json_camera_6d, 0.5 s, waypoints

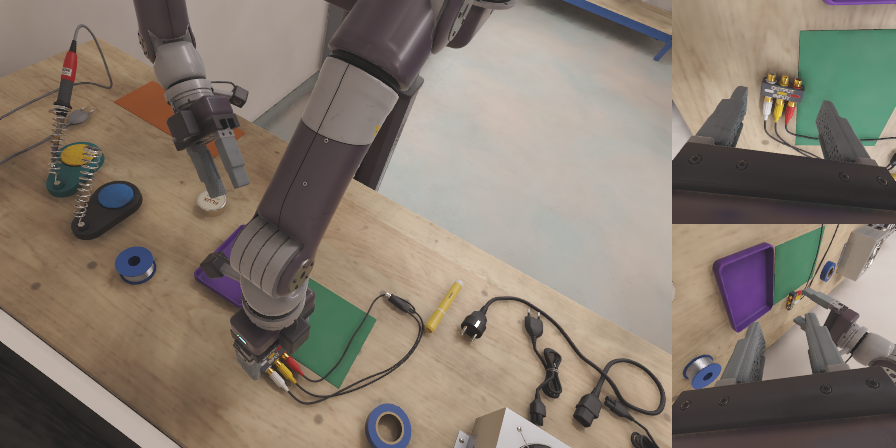R -167 -61 584, 35 93 13, 81 -24 -53, 44. L -86 172 532, -12 64 76, 66 -52 54, 74. Camera 588, 18 -58 -79
{"right": {"position": [-0.167, -0.061, 0.584], "rotation": [0.460, -0.296, 0.837, 0.814, -0.236, -0.531], "gripper": 0.044}, "left": {"position": [-0.086, 0.172, 0.532], "rotation": [-0.744, -0.566, 0.355, 0.657, -0.522, 0.544], "gripper": 0.074}}

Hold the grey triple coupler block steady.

{"right": {"position": [-0.167, -0.061, 0.584], "rotation": [0.460, -0.296, 0.837, 0.814, -0.236, -0.531], "gripper": 0.044}, "left": {"position": [-0.091, 0.193, 0.556], "rotation": [-0.741, -0.568, 0.358, 0.660, -0.517, 0.545], "gripper": 0.074}}
